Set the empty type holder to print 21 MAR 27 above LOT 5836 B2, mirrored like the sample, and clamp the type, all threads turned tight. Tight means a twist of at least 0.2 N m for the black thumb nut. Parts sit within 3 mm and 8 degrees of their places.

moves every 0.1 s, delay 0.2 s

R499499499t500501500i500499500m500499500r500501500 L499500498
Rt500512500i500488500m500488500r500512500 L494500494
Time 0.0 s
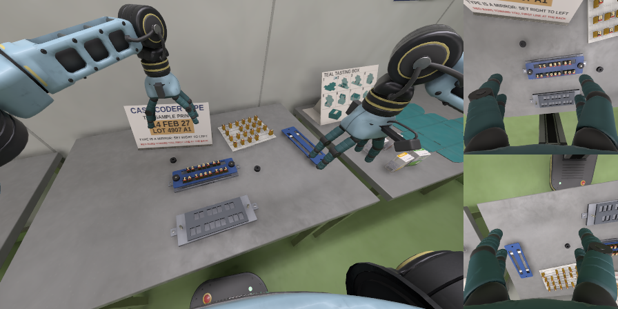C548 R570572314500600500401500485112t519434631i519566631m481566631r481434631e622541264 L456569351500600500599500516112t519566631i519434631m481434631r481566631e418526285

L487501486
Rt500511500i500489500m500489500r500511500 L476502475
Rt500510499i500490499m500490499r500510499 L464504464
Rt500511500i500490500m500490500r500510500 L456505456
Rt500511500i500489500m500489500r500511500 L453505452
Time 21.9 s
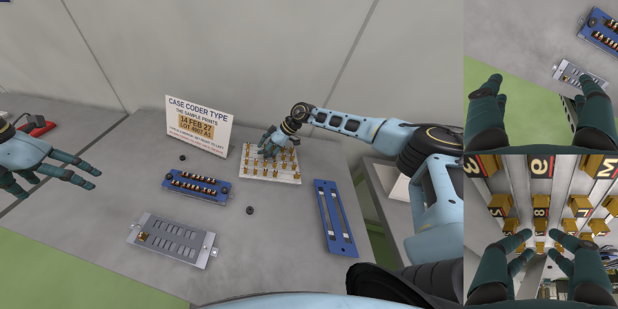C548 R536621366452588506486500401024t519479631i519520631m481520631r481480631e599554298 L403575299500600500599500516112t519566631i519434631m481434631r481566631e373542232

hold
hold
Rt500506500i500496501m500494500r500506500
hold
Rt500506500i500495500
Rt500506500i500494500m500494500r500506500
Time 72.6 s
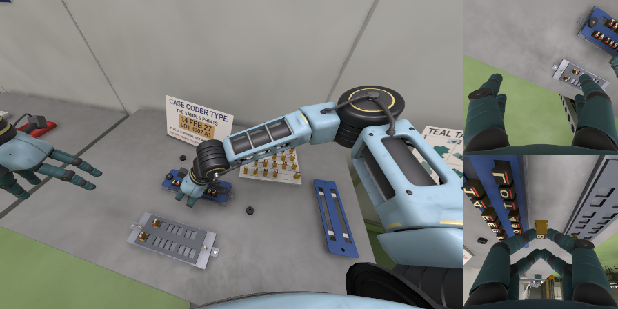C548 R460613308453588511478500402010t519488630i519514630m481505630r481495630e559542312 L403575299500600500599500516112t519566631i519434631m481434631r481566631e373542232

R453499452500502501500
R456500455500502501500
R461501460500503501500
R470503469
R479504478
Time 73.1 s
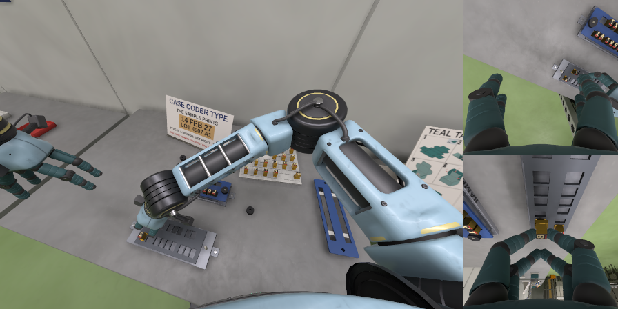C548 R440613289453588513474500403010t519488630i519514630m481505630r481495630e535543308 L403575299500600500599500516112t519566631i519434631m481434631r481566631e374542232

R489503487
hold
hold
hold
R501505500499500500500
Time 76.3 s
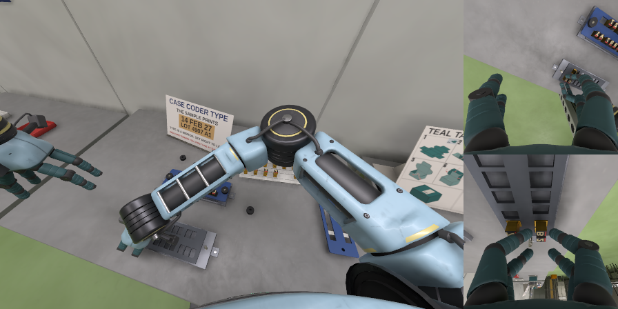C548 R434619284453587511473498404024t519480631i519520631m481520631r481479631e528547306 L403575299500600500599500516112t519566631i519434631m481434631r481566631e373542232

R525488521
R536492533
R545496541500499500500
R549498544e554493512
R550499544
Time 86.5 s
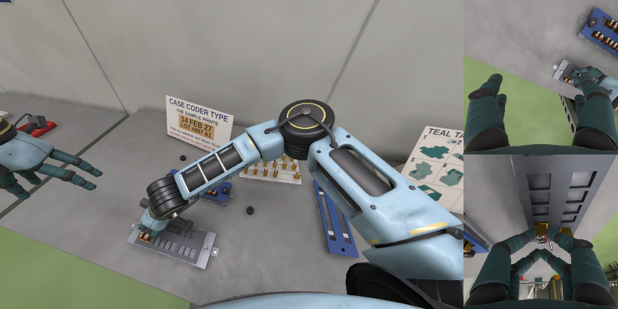C548 R442622294454588510471495405010t519488631i519515632m481505630r481495630e537548309 L403575299500600500599500516112t519566631i519434631m481434631r481566631e373542232

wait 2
Rt500507497i500486494m500490495r500510495
Rt500501500i500501500m500501500r500501500
Rt500498500i500502500m500502500r500498500
Rt500496500i500504500m500504500r500496500
Rt500491500i500507500m500511500r500488500
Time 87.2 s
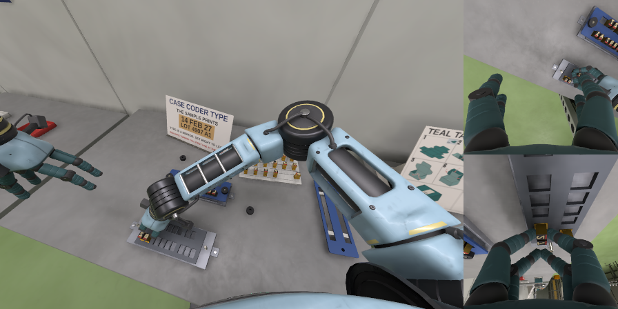C548 R442622294454588510471495405012t519487631i519516632m481507630r481494630e536548309 L403575299500600500599500516112t519566631i519434631m481434631r481566631e373542232

Ri500507499r500488500
Rt500496500i500502500m500509501
Rm500505501
Rt500501500i500498500
R502498500m500502500
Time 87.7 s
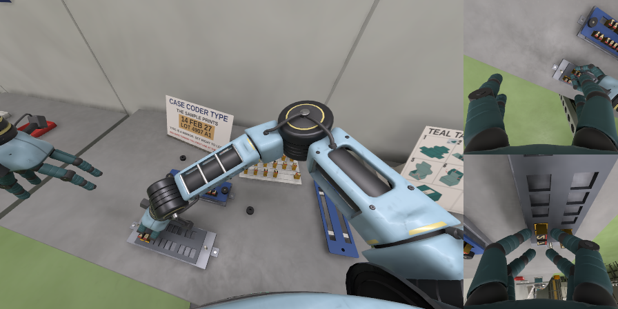C548 R442622294454588510471495405027t519479631i519522631m481518631r481482631e536548309 L403575299500600500599500516112t519566631i519434631m481434631r481566631e373542232

R502497500r500499501
R501495499
R501492499
R501488499
R505485501500501500500
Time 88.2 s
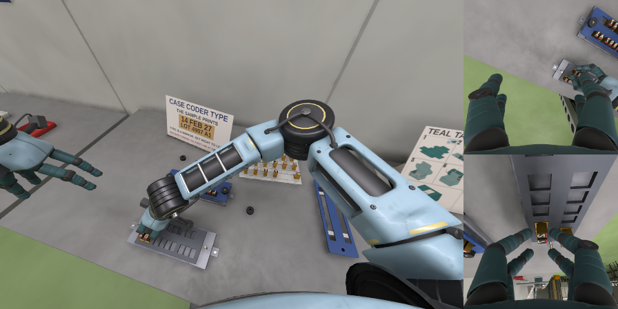C548 R442621294454588510471495405025t519480631i519521631m481520631r481480631e537547309 L403575299500600500599500516112t519566631i519434631m481434631r481566631e373542232

R512483504500503500500
R526485509500507500500e523486505
R542489515501513500500e533486506
R555494520501517500500e546487507
R562497523501519500500e551490505
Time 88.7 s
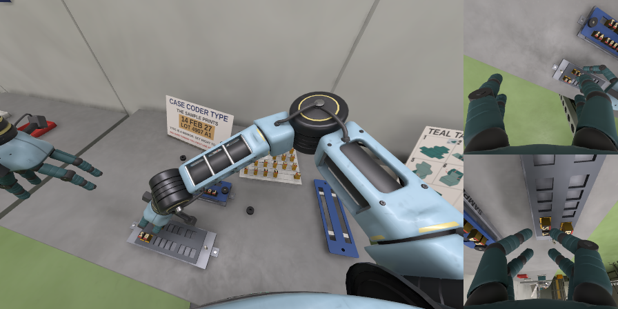C548 R449615297454588514464495407025t519480631i519521631m481520631r481480631e544543311 L403575299500600500599500516112t519566631i519434631m481434631r481566631e374542232

R564499525500520500500e554492502
R565500525500520499500e554493498
R565500524500520499500e557499495
R565500524501520499500e561509492
R565500524501520499500
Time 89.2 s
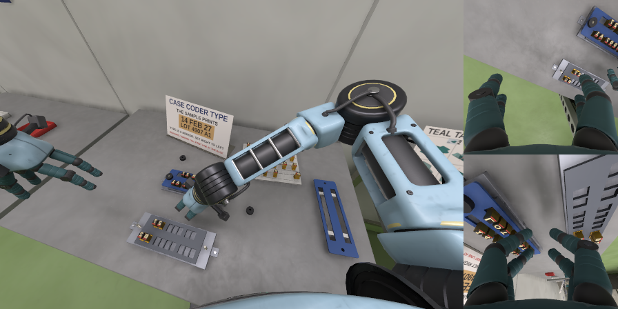C548 R475614307460588526439496421025t519480631i519521631m481520631r481480631e567539311 L403575299500600500599500516112t519566631i519434631m481434631r481566631e373542232

R566501524501521499500e561516482
R566501524501521499500e559516477
R566501524500521499500e558514471
R566500524500520498500e552508468
R566501524501520498500
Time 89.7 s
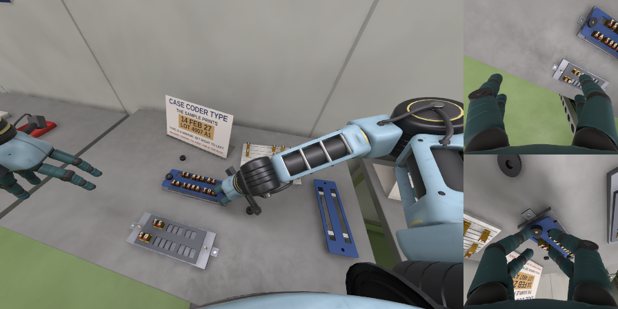C548 R502614317469587538419497442025t519480631i519521631m481520631r481480631e593545303 L403575299500600500599500516112t519566631i519434631m481434631r481566631e373542232

R565500524501520498500
R566501524501521499500
R566500524500521499500
R566500524500521499500
R566500524500520498500
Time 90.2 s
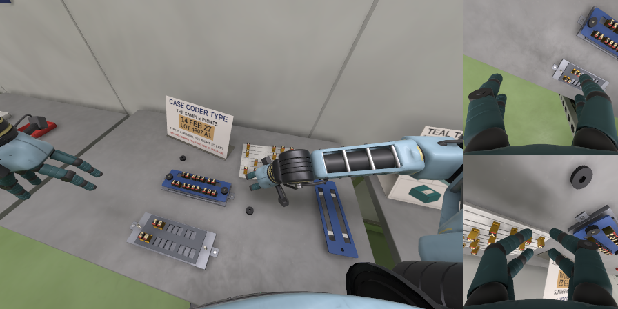C548 R530614328482588545405498467025t519480631i519521631m481520631r481480631e612549286 L403575299500600500599500516112t519566631i519434631m481434631r481566631e373542232

R566501524501520498500
R563501523501520498500
R559502521501519499500
R549504517500516499500
R537507512500512499500
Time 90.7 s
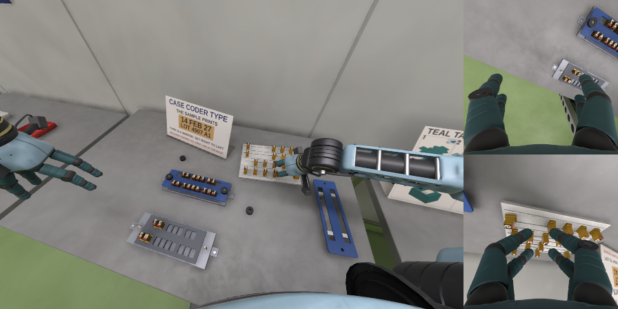C548 R557615338497588548400499495025t519480631i519521631m481520631r481480631e621552270 L403575299500600500599500516112t519566631i519434631m481434631r481566631e373542232

R524509507
R512510503
R504510501
R501511500
R500511499
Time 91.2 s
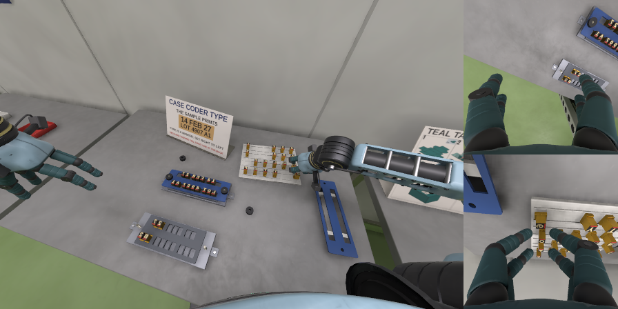C548 R567618341503588548400500506025t519480631i519521631m481520631r481480631e622553266 L403575299500600500599500516112t519566631i519434631m481434631r481566631e373542232

R500510499500501500500
R500507499
hold
hold
hold
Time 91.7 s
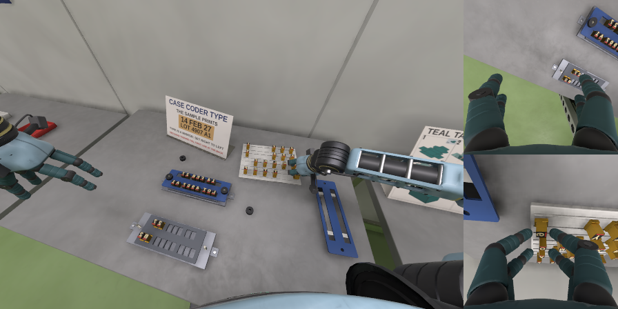C548 R567622341503588548400500507025t519480631i519521631m481520631r481480631e622553267 L403575299500600500599500516112t519566631i519434631m481434631r481566631e373542232

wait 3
R499500499
hold
hold
R500499499
hold
hold
Rt500505500i500494500m500495500r500506500
hold
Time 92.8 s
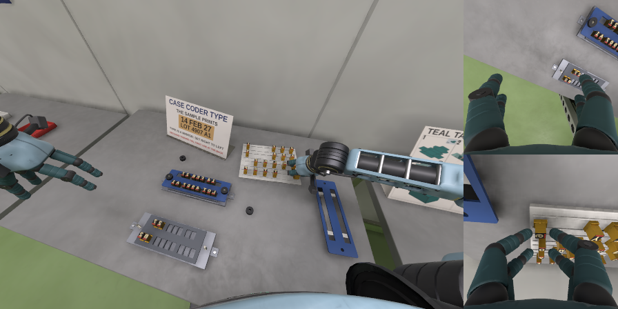C548 R567622341503588548400500507025t519480631i519521631m481520631r481480631e622553268 L403575299500600500599500516112t519566631i519434631m481434631r481566631e373542232

Rt500505500i500494500r500506500
Rt500505500i500494500m500495500r500506500
Rt500505500i500494500m500495500r500506500
Rt500500499i500499500m500495500r500506500
Rt500499499m500495500r500506499
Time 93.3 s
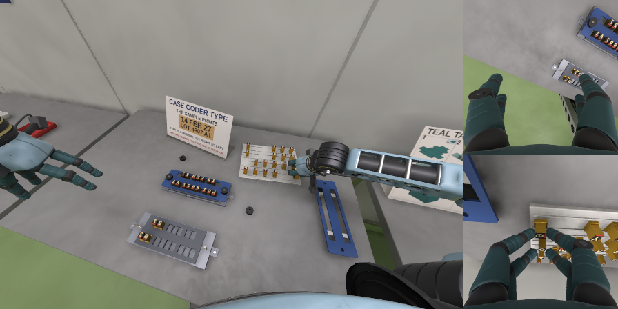C548 R567622341503588548400500507013t519486632i519515632m481513631r481488632e622553268 L403575299500600500599500516112t519566631i519434631m481434631r481566631e373542232

Rm500495500r500506499
Ri500499499m500495500
Rm500495500r500503500
Rt500503499i500493497m500496498r500504498
Rt500509497i500484494m500488494r500512494
